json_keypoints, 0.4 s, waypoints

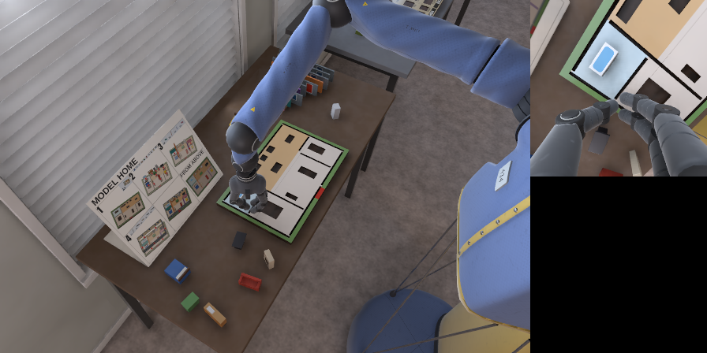R 754 -97 69, -3 -2 -100, -96 -29 3, 0, tips 0 -12 177, 15 11 178, -15 11 178. Base. Camera 526 592 1285, 14 -55 -82, -97 -26 1
{"arm": {"points": [757.2, -94.3, 188.7, 763.8, -94.0, 68.5, 744.6, -100.0, 69.1], "thumb": [0.0, -11.8, 176.6], "index": [15.2, 10.7, 178.4], "middle": [-15.2, 10.8, 178.4]}, "base": [0.0, 0.0, 0.000]}

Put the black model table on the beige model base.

{"arm": {"points": [762.6, 13.7, 187.8, 791.6, 14.1, 66.7, 725.3, 13.5, 69.0], "thumb": [0.0, -35.1, 176.7], "index": [15.2, 33.6, 178.2], "middle": [-15.2, 33.7, 178.2]}, "base": [0.0, -0.1, 0.000]}
